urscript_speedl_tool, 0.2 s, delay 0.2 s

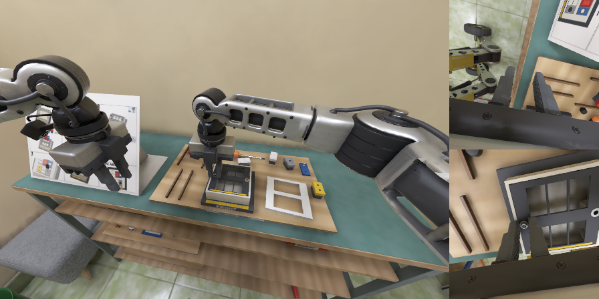R -30 330 314, 0 100 -1, 99 0 -14, 15. L -239 262 228, -1 100 0, 18 0 98, 28. Base. Camera 1205, 0 61 79, 100 0 0

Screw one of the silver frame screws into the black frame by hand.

speedl(in_tool([0.002, 0.000, -0.001, 0.00, 0.00, -0.05]), a=5) # right
rq_move(255) # right
speedl(in_tool([0.000, 0.000, 0.000, 0.00, 0.00, 0.00]), a=5) # left
rq_move(190) # left
set_base([0.000, 0.000, 0.00])
